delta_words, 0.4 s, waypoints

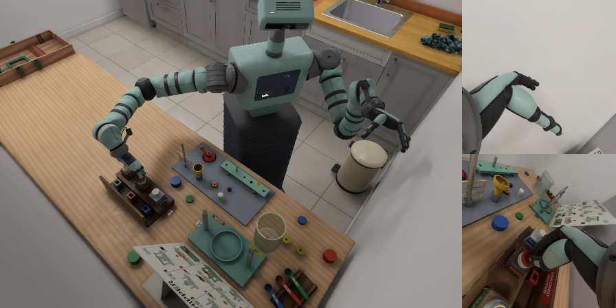R -332 902 613, 0 100 0, 76 0 -65, 5, tips 13 31 103, 17 48 104, 3 50 105. L 421 557 498, -48 13 -87, -86 11 49, 81, tips 13 10 103, 18 -89 104, 3 -89 105. Base. Camera 1896, 2 78 63, 100 -2 0

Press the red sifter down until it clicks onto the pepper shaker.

R left 1 down 7 open 3t500498501i499502501m500499501 L right 0 B500500500
